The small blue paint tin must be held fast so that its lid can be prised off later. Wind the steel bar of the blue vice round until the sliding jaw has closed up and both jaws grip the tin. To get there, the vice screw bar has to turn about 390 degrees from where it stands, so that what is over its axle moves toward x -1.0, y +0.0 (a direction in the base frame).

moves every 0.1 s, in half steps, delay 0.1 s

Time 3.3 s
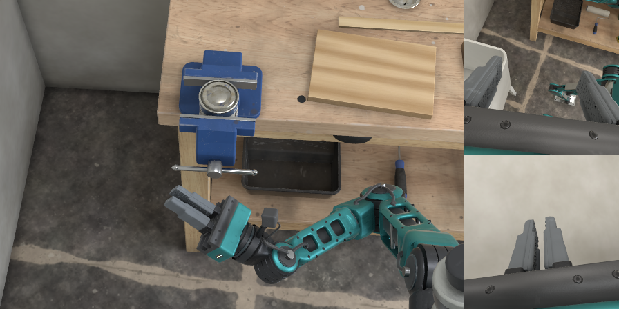C561 R487789389420457541540511591003e586842407 L518785289493566575600502507094e527804199

R533550525488534484500
R534552527488532484500
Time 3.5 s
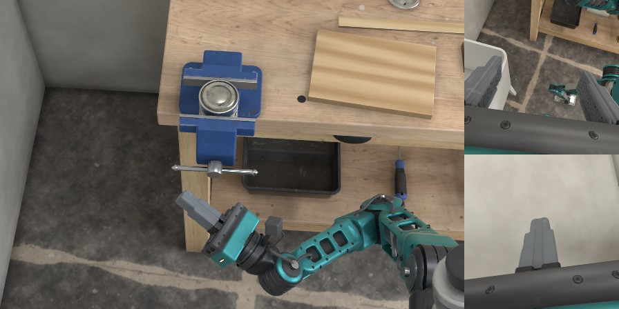C561 R491795392423464553552513584000e587846403 L518785289493566575600502507094e527804199

R535550526486532483500
R537550527488532481500
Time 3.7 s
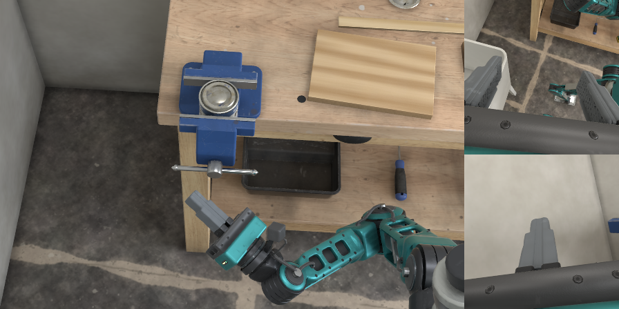C561 R494799394427469561560513579000e587847401 L518785289493566575600502507094e527804199

R537550527488530481500
R538550529487530480500
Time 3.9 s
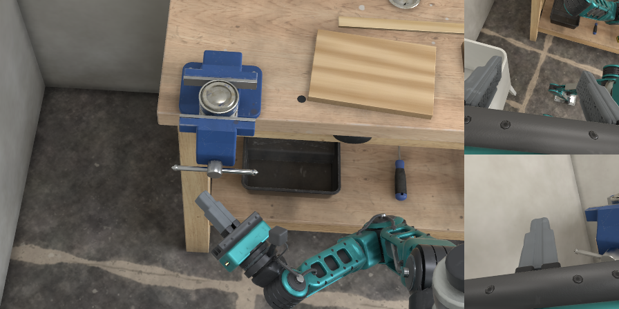C561 R499806398434479573572512568000e589851395 L518785289493566575600502507094e527804199

R535544526486528483500
R530536522489522486500
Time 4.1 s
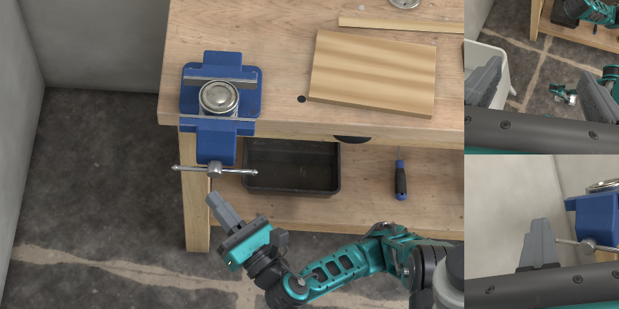C561 R503811401441488580580510560000e589853392 L518785289493566575600502507094e527804199

R518522514495514491500
R507508505498506497500
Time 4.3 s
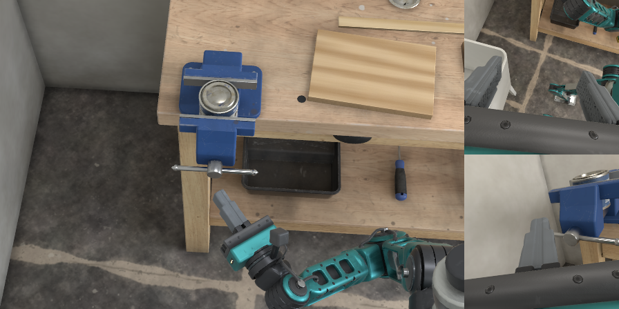C561 R505814402446492584583508555000e590854390 L518785289493566575600502507094e527804199

hold
R498498501500500500500
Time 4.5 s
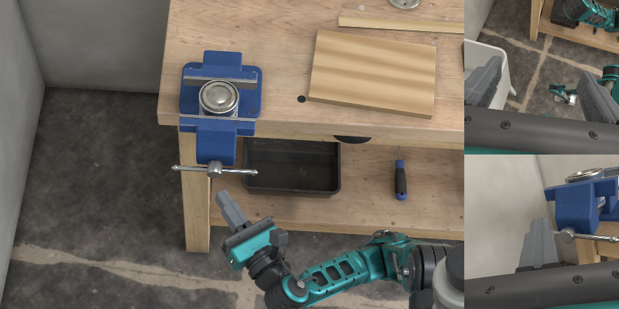C561 R505814402446492584584508554000e590854390 L518785289493566575600502507094e527804199

hold
R506500518500506500500
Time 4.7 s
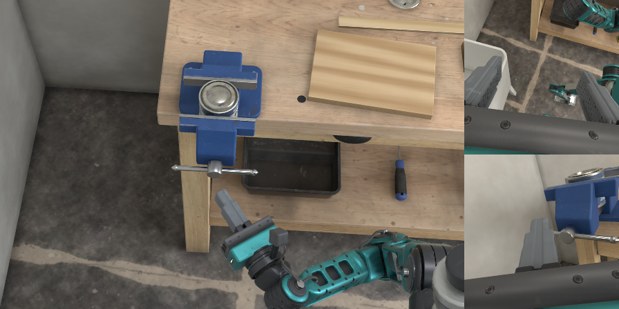C561 R505814403446492584584508554000e590854390 L518785289493566575600502507094e527804199

R516500546498516501500
R523504568497522500500
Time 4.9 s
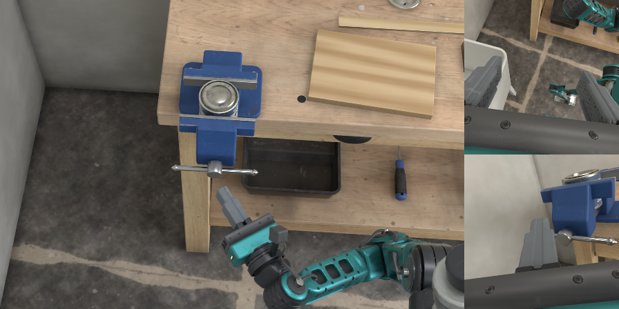C561 R507814407451493587587508549000e590854391 L518785289493566575600502507094e527804199

R529512579497524500500e513490520
R531526572496524501500e521492517
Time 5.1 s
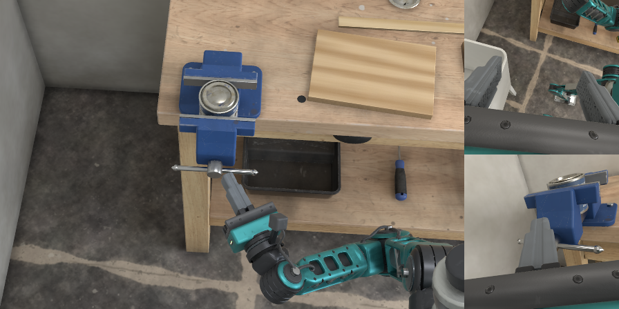C561 R510815416459494591591508541000e592853393 L518785289493566575600502507094e527804199

R533538558496524501500
R531550536497518500500
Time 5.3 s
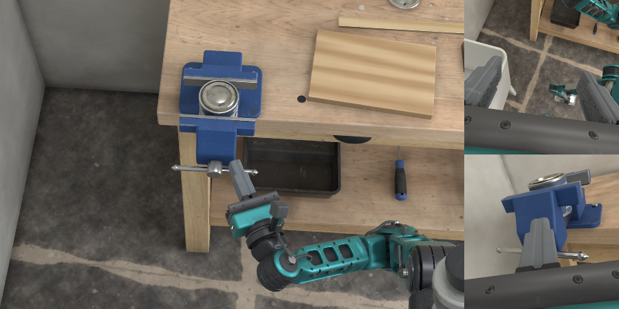C561 R514819423468495594594510533000e594852393 L518785289493566575600502507094e527804199

R522556515
R511562504500502500500
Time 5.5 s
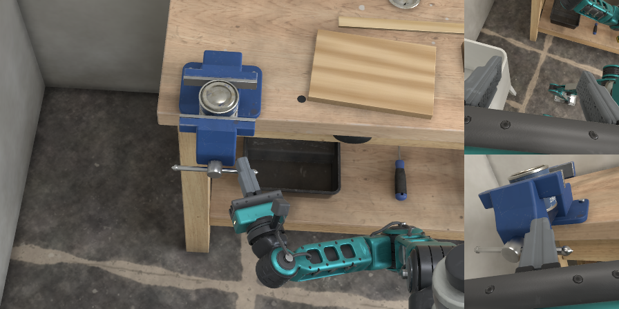C561 R516824425471495595595509530000e596852393 L518785289493566575600502507094e527804199

R498576501
R477582503
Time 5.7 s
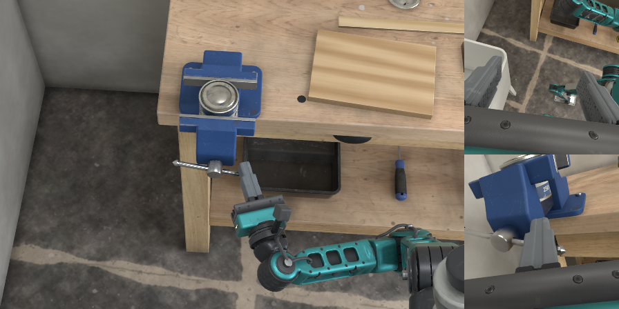C561 R516831425471494595595510530000e601853391 L518785289493566575600502507094e527804199

R456580502
R436560502
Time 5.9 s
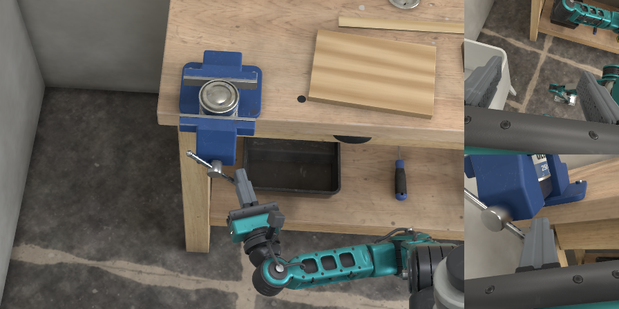C561 R513838425472494596595510529000e600854390 L518785289493566575600502507094e527804199

R420538502
R413510503
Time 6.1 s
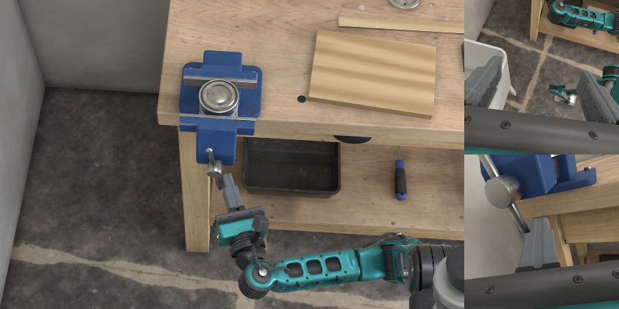C561 R506843426472494596595510529000e595855388 L518785289493566575600502507094e527804199

R413484503
R420460502
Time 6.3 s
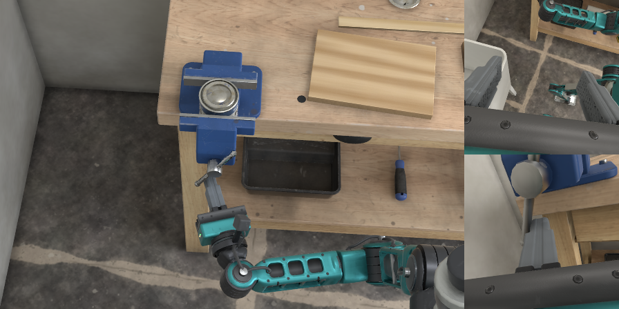C561 R495842427472495596595510528000e582855386 L518785289493566575600502507094e527804199

R437436501
R460420501
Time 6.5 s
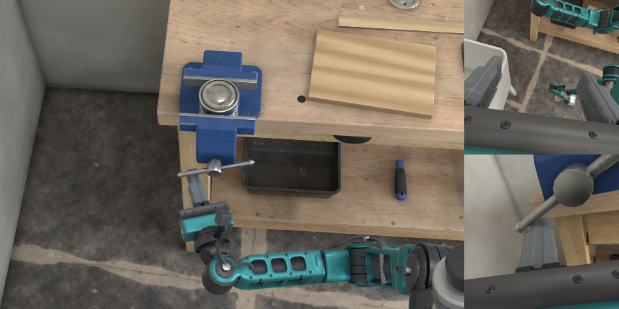C561 R489836427472496596595509528000e575854386 L518785289493566575600502507094e527804199

R484410500
R513410500
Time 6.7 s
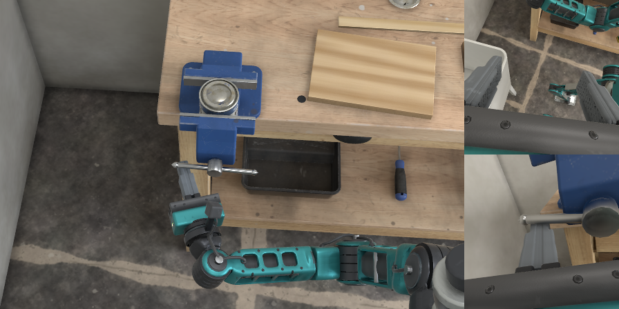C561 R487828427472496596595509529000e571853386 L518785289493566575600502507094e527804199

R536412500
R558428500
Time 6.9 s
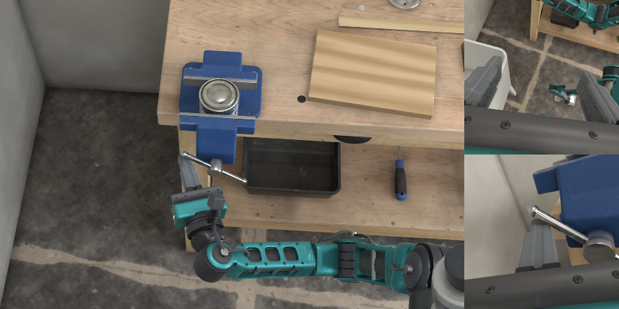C561 R489822427471497596595509529000e571852387 L518785289493566575600502507094e527804199

R576450499e544498527
R583478498
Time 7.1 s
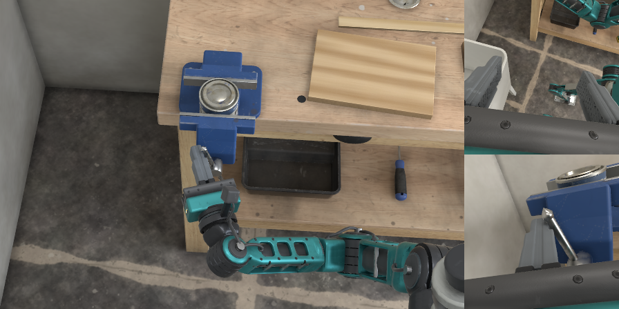C561 R496815427471496595595509530000e573852389 L518785289493566575600502507094e527804199

R586504499
R581528500
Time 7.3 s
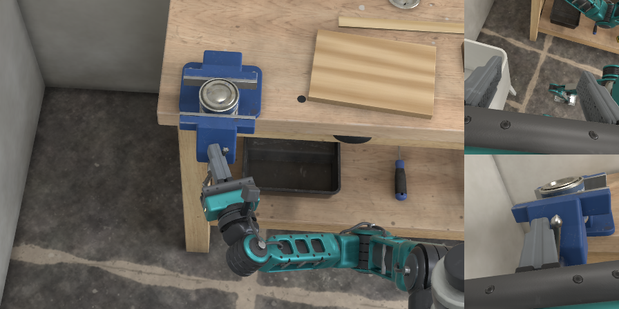C561 R506815426470496595595509530000e585853392 L518785289494566575600502507094e527804199

R568552500
R546564500
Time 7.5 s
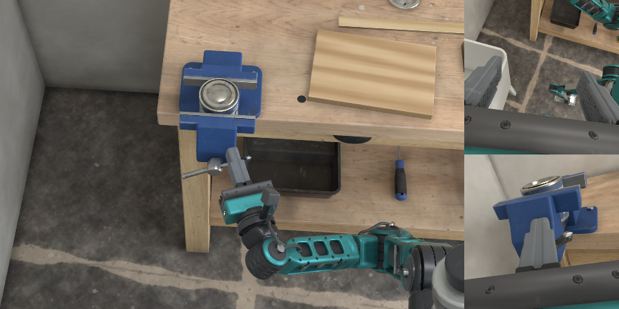C561 R513819426470495595595510530000e594853392 L518785289493566575600502507094e527804199

R527566502
R511556501
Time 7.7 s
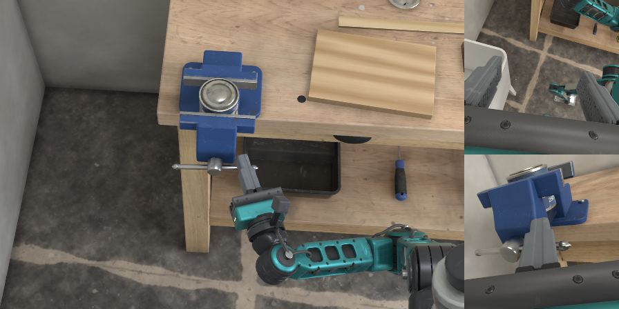C561 R516824426470495595595510530000e598853392 L518785289493566575600502507094e527804199

R500548500
R496538501
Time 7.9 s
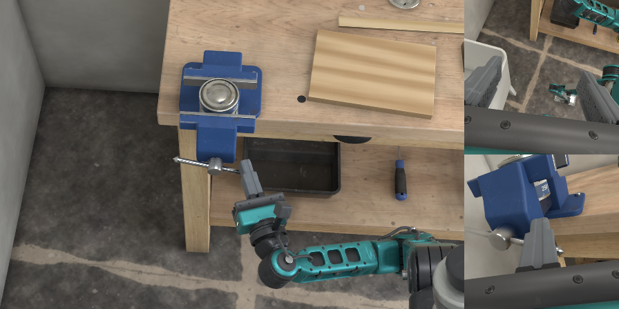C561 R517829426471494595595510530000e601853391 L518785289493566575600502507094e527804199

R496532501
R497524500
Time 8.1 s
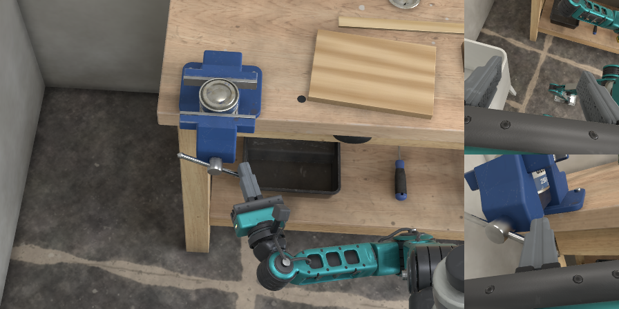C561 R516832426471494595595510530000e602854390 L518785289493566575600502507094e527804199

hold
hold
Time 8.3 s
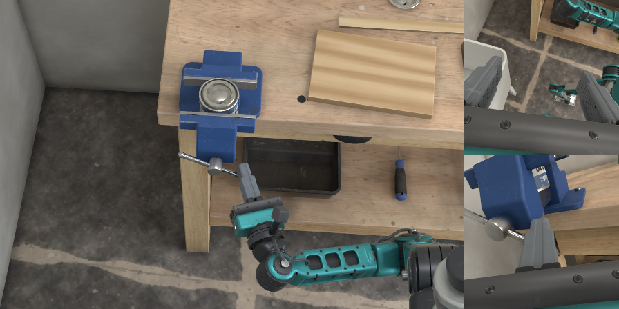C561 R516832426471493595595510530000e602854390 L518785289493566575600502507094e527804199

R499514498
R505502496
R509486488
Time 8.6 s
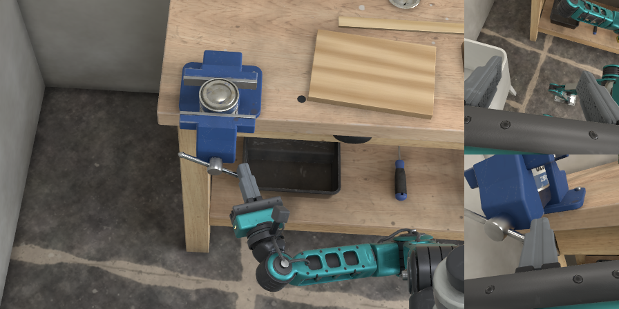C561 R516832426471494596595510529000e602854390 L518785289493566575600502507094e527804199

R512480467
R516480446499500498540
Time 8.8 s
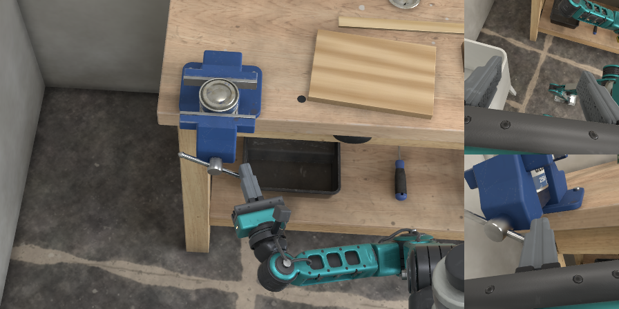C561 R517830424471495596595510529000e602854389 L518785289493566575600502507094e527804199

R521488430500500500540
R523494423500500500540
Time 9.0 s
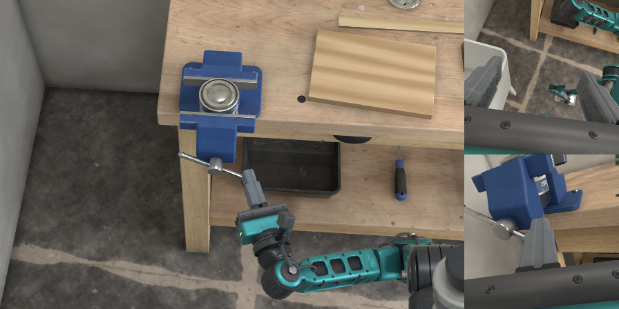C561 R519829420471495596595509529000e602855387 L518785289493566575600502507094e527804199

R522496424500500500540e497512467
R520498431500502500540e497512467
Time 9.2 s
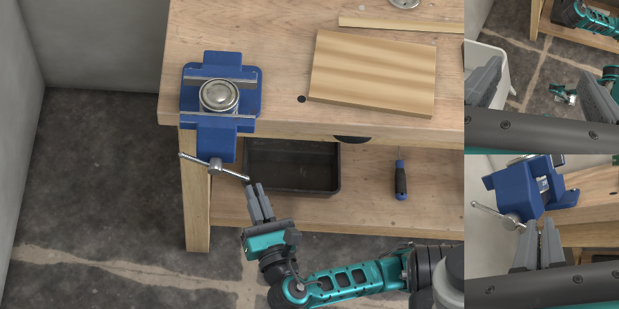C561 R522828409471496596595509530016e602857382 L518785289493566575600502507094e527804199

R517500444500502500540e504514453
R514502456500500500540e511514446
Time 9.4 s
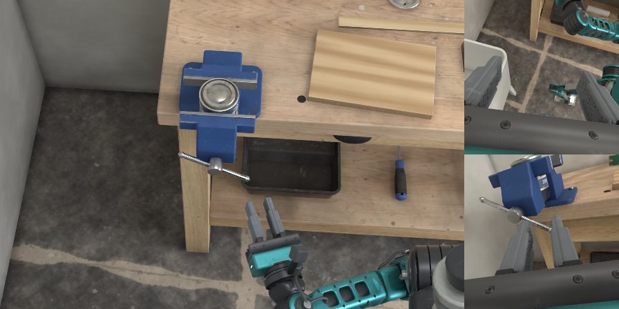C561 R524828402471496596595509529034e602859377 L518785289493566575600502507094e527804199

R508502471500500500540e510510461
R505502483500500500540
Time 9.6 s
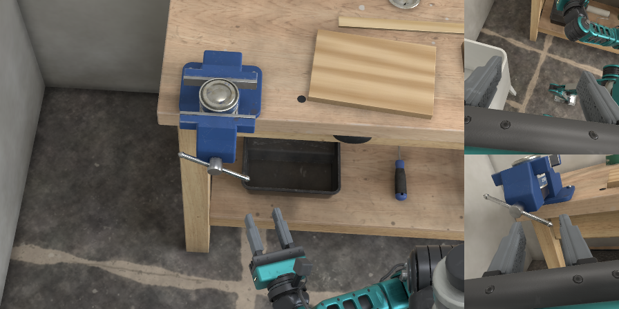C561 R526828397471496596595509529052e603860372 L518785289493566575600502507094e527804199

R501500492500500500537
R500500497
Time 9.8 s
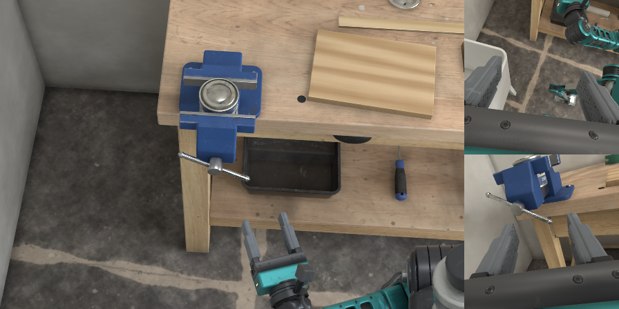C561 R526828396471496596595509529070e603860371 L518785289493566575600502507094e527804199

hold
hold
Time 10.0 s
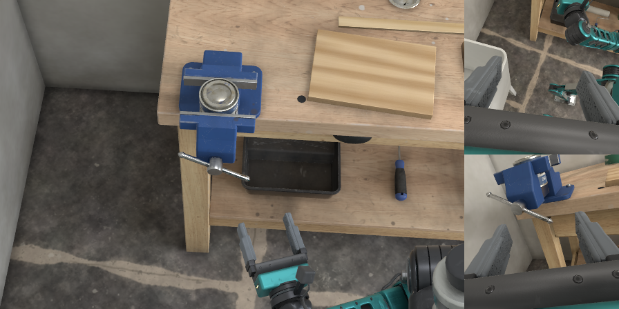C561 R526828396471496596595509529084e603860371 L518785289493566575600502507094e527804199

hold
hold
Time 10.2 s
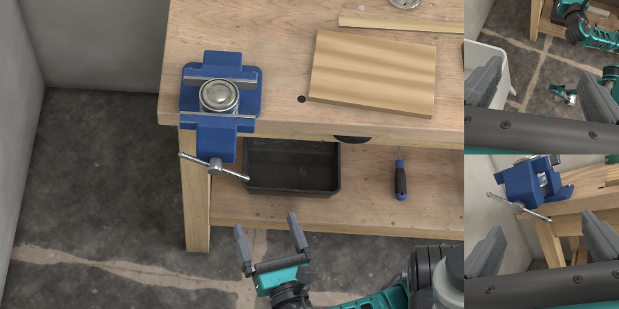C561 R526828396471496596595509529094e603860371 L518785289493566575600502507094e527804199

hold
hold
